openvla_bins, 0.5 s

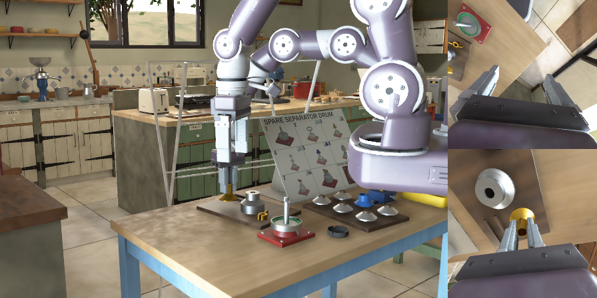R 14 120 1447, 1 98 19, -81 12 -57, 22. L 20 5 1013, 1 98 20, -38 19 -91, 94. Base. Camera 1315, -1 -98 -20

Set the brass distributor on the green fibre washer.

160 85 71 128 99 122 32 128 128 128 128 128 128 255 128 128 128
